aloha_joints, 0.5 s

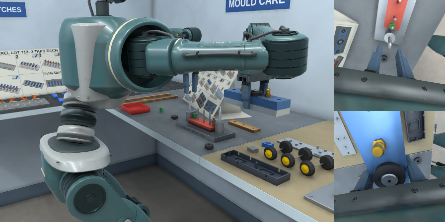R joints 93 58 -85 115 -85 96 -34, 409 -244 941, 0 0 -100, -100 -2 0, 58. L joints 98 32 -93 110 -83 90 -11, 404 88 929, -1 1 -100, -100 -2 1, 28. Torso joints 330. Base. Camera -300 -906 1178, 49 83 -27, 86 -52 -2
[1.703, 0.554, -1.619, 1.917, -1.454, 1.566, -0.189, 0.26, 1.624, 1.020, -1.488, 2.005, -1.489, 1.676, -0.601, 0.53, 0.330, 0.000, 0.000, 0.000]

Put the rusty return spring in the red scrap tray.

[1.648, 0.453, -1.656, 1.870, -1.517, 1.510, -0.136, 0.26, 1.646, 1.156, -1.496, 1.973, -1.485, 1.691, -0.768, 0.44, 0.330, 0.000, 0.000, 0.000]
